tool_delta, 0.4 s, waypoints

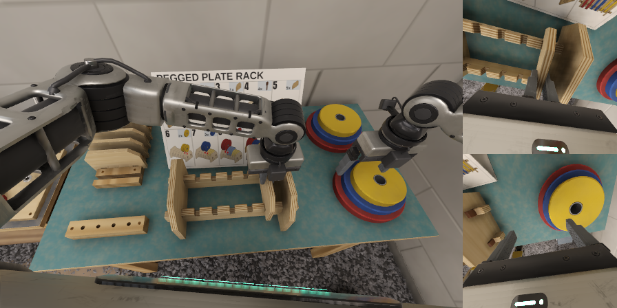R 324 436 250, 0 100 0, 100 0 8, 100. L 90 462 235, 0 100 0, 100 0 8, 12. Base. Head 4 56. Camera 594, 0 83 56, 100 0 0

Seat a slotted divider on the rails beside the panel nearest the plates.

L500500503500500500488 B500500500 E500499
